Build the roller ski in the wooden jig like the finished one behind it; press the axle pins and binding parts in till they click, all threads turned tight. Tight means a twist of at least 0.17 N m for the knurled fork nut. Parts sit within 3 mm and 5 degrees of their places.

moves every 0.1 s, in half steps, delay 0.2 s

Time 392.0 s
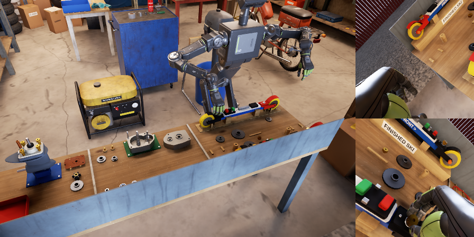C540 R573750568500600499539499408009t508536623i525561626m504561626r487555621l473557609e502693637 L723720633500600500489500599023t515479625i515427626m506457574r490460566l479461559e750679727

Rt515526489i496482493m500490496
Rt501506498i500497499m500498499
Rt497499499i501501500m500502500r500502500l500502500
R499498502500500500500t497498499i501504500m501504500r500504500l500504500
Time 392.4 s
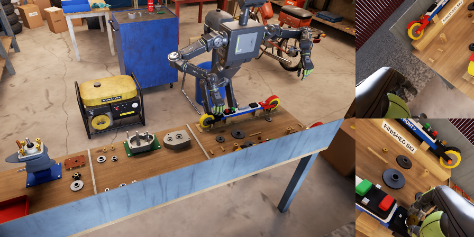C540 R573750568500600499539499408012t511535623i524561626m504562626r487555621l473557609e502693637 L723720633500600500489500599023t515479625i515427626m506457574r490460566l479461559e750679727

R499490502t500492500i500508500m501507500r500512500l500508500
R500474500t504488500i500512499m501511499r500514500l499513500
R514464495500504500500t505489501i497510499m500509499l499513500
R541466483502510501500t505494501i497504500m499503500r500508500l500509500
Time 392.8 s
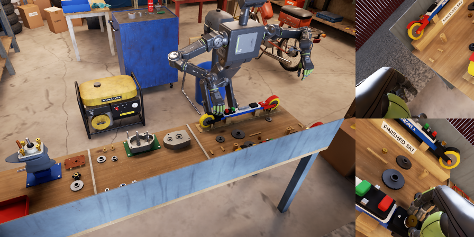C540 R573747568500600499539499408026t509527623i525569626m505569626r487565621l473565609e502691637 L723720633500600500489500599023t515479625i515427626m506457574r490460566l479461559e750679727

R567476469502516501500i497499500
R586488460500520500500r500502500
R594496456500522500500i499499500m500499500
R597500456500522500500
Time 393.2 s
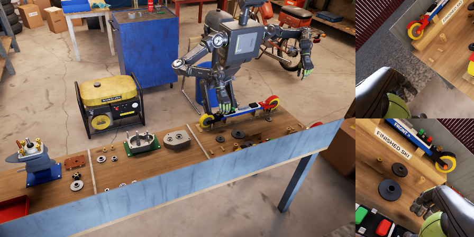C540 R585742562500600500528500404036t514521624i522572625m504572626r487572621l473574609e515708628 L723720633500600500489500599023t515479625i515427626m506457574r490460566l479461559e750679727

R596500458499520502500
R593500458497520500500t501500500
R593500458498520499500
R593502458498520499500
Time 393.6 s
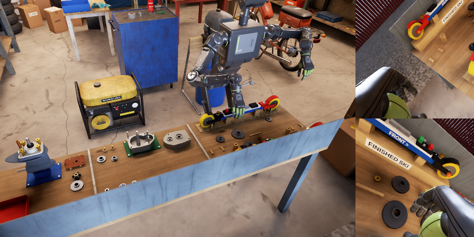C540 R606743552500600500512500401036t514521624i521572625m504572626r487572621l473574609e540719614 L723721633500600500489500599023t515479625i515427626m506457574r490460566l479461559e750679727

R591504457500522500500
R591506457500522500500
R587516459497520500500
R572536465497520500500
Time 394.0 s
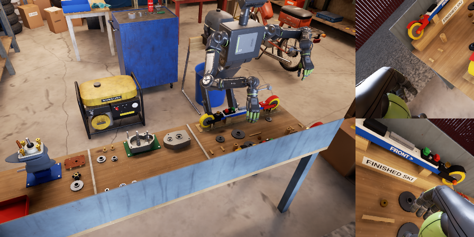C540 R627744542500600501496501400036t515521624i521572625m504572626r487572621l473574609e566719607 L723721633500600500489500599023t515479625i515427626m506457574r490460566l479461559e750679728

R552554475498518499500
R524560488498512499500
R502552497
R494530501
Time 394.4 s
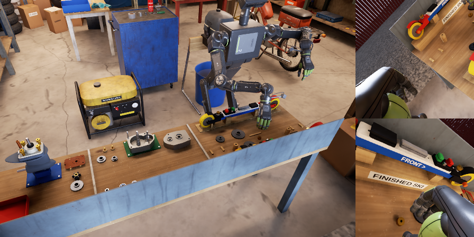C540 R639754537499600500484500401036t515521624i521572625m504572626r487572621l473574609e581718607 L723721633500600500489500599023t515479625i515427626m506457574r490460566l479461559e750679728

hold
hold
hold
hold
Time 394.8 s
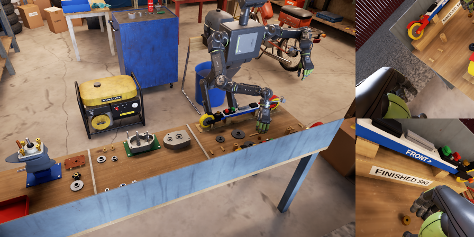C540 R639758537499600500484499401036t515521624i521572625m504572626r487572621l473574609e581719608 L723721633500600500489500599023t515479625i515427626m506457574r490460566l479461559e750679728

hold
R494498501
hold
hold
hold
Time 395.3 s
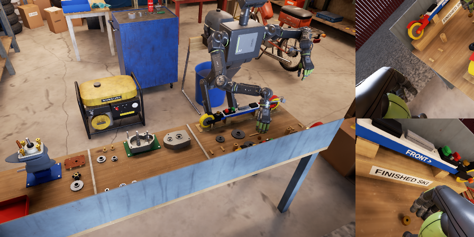C540 R638758536499600499484499401036t515521624i521572625m504572626r487572621l473574609e581719608 L723721633500600500489500599023t515479625i515427626m506457574r490460566l479461559e750679728

R493516492
R485534483
R483546482
R487548485e502502501
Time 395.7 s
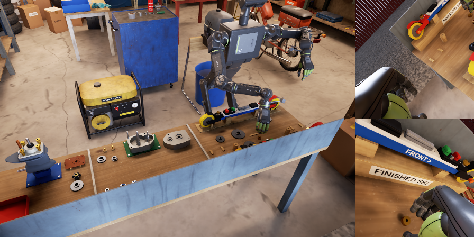C540 R638760535499600500484500401036t515521624i521572625m504572626r487572621l473574609e581719608 L723721633500600500489500599023t515479625i515427626m506457574r490460566l479461559e750679728

R493542492
R496528499
R498514503
hold
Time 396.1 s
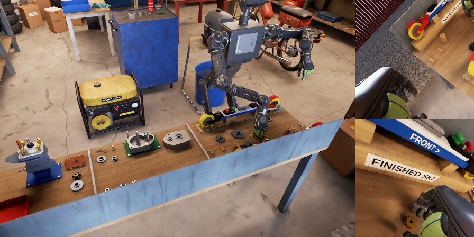C540 R636770532499600500484500401036t515521624i521572625m504572626r487572621l473574609e582720609 L723721633500600500489500599023t515479625i515427626m506457574r490460566l479461559e750679728

R497498500
Rt500504500i500495500m500494500r500495500l500495500
hold
Rt500504500i500495500m500494500r500495500l500495500
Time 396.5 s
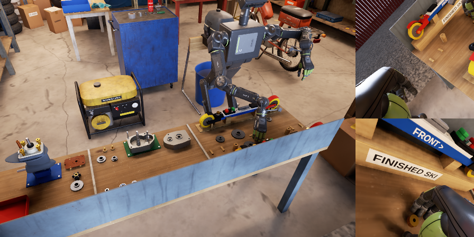C540 R636771532499600500484499401034t515522624i521571625m504571626r487572621l473573609e582721609 L723721633500600500489500599023t515479625i515427626m506457574r490460566l479461559e750679728

R499498502t500504500i500495500m500494500r500495500l500495500
Ri500495500m500494500r500495500l500495500
Rt500503500i500495500m500494500r500495500
Rt500504500i500495500m500494499r500495500l500496500
